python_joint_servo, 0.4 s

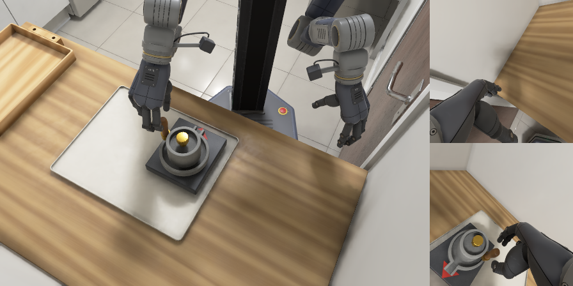R joints 33 38 -28 108 9 -105 19, 510 -285 167, 0 1 -100, 95 -30 0, 40, tips 15 19 124, 24 74 125, 7 74 125, -10 40 66, -22 39 59. L joints -39 36 31 101 -33 -108 28, 488 121 113, -16 -18 -97, -82 -52 23, 96, tips 15 11 123, 21 -104 125, 4 -104 126, -13 -105 122, -28 -103 103. Torso joints 643. Base. Camera 965 -160 834, -50 0 -87, -1 100 1
right.servo_j([0.568, 0.660, -0.492, 1.890, 0.164, -1.836, 0.336])
right.gripper.move(0.040)
right.move_thumb(0.015, 0.019, 0.124)
right.move_index(0.024, 0.074, 0.125)
right.move_middle(0.007, 0.074, 0.125)
right.move_ring(-0.010, 0.040, 0.066)
right.move_little(-0.022, 0.039, 0.059)
left.servo_j([-0.689, 0.636, 0.534, 1.756, -0.577, -1.882, 0.481])
left.gripper.move(0.096)
left.move_thumb(0.015, 0.011, 0.123)
left.move_index(0.021, -0.104, 0.125)
left.move_middle(0.004, -0.104, 0.126)
left.move_ring(-0.013, -0.105, 0.122)
left.move_little(-0.028, -0.103, 0.103)
torso.move(0.643)
base.move(0.000, 0.000, 0.000)

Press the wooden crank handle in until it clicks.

right.servo_j([0.669, 0.737, -0.478, 2.062, 0.306, -2.011, 0.627])
right.move_index(0.024, 0.073, 0.126)
right.move_middle(0.007, 0.074, 0.126)
right.move_little(-0.021, 0.039, 0.059)
left.servo_j([-0.690, 0.637, 0.533, 1.759, -0.580, -1.886, 0.481])
left.move_thumb(0.015, 0.010, 0.124)
left.move_ring(-0.013, -0.104, 0.122)
torso.move(0.642)
